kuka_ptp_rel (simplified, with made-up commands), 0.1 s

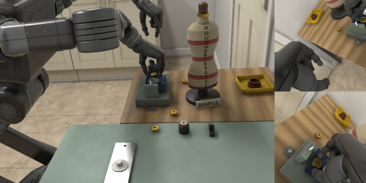R joints 106 15 -104 112 54 -78 96, 465 34 59, 0 -1 -100, 99 15 -1, 14, tips 14 27 124, 15 68 126, 7 44 70, -9 40 62, -21 39 56. L joints 111 74 -96 126 82 -59 25, 450 245 138, 0 0 -100, -86 51 0, 18, tips 15 -24 125, 16 -70 126, 6 -44 74, -10 -41 66, -22 -39 60. Torso joints 184. Base. Camera 559 -919 518, -15 86 -48, 99 11 -10

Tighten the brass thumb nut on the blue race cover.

R: PTP_REL {A1 0.26, A2 2.34, A3 -0.78, A4 -0.69, A5 2.71, A6 8.02, A7 -11.71}
R: GRIP(13.3)
R: SET_middle({middle_x -1.0, middle_y -0.1, middle_z 1.4})
R: SET_little({little_x -0.2, little_y -0.1, little_z 1.0})
L: PTP_REL {A1 -0.12, A2 0.02, A3 -0.09, A4 -0.03, A5 -0.08, A6 0.13, A7 -0.03}
L: GRIP(17.9)
